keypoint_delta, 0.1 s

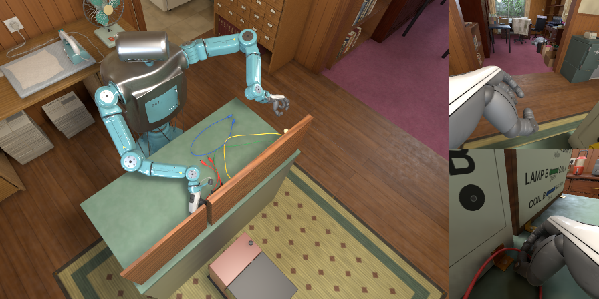R -33 1298 404, 55 76 -35, -54 0 -84, 0, tips 18 38 106, 19 50 107, 6 43 70. L 366 1135 912, 52 71 -48, -68 1 -73, 14, tips 17 -26 107, 17 -68 108, 6 -43 75. Base. Camera 1294, 4 86 51, 100 -4 0

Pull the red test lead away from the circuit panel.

R498492502503501506498501498t500506497i502494496m500500497 L500500500497500496503500503t500500500i500500500m500500499 B500500500
